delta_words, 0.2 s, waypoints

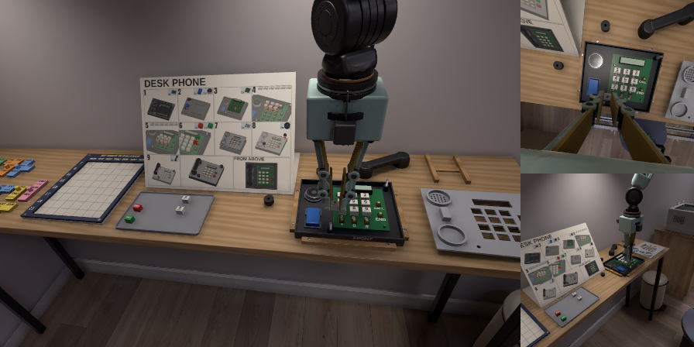R 110 433 458, -2 100 1, 98 2 -18, 17. Camera 520, -6 61 79, 99 11 0

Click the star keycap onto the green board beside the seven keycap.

R right 15 down 13 near 4 tipright 1 close 17
